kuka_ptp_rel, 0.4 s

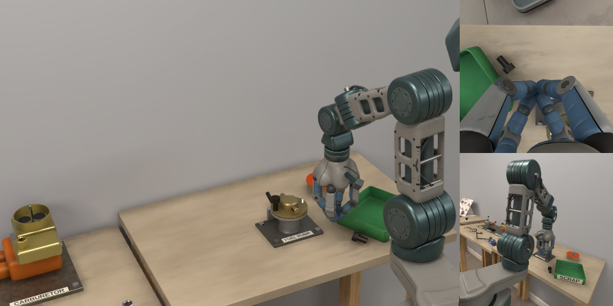R joints 34 -19 -2 129 0 52 -38, 477 -165 97, 0 0 -100, 92 39 0, 1, tips 0 -10 158, 12 0 159, 0 10 158, -12 0 159. Torso joints 590. Base. Camera -461 1125 1142, 62 -62 -48, -72 -69 -4

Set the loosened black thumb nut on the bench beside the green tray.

PTP_REL {A1 -0.19, A2 3.42, A3 0.60, A4 1.80, A5 -0.07, A6 -2.24, A7 9.30}
GRIP(8.2)
SET_thumb({thumb_x 0.0, thumb_y -10.7, thumb_z 1.3})
SET_index({index_x 11.0, index_y 0.0, index_z 2.0})
SET_middle({middle_x 0.0, middle_y 12.1, middle_z 1.9})
SET_ring({ring_x -10.8, ring_y 0.0, ring_z 2.1})
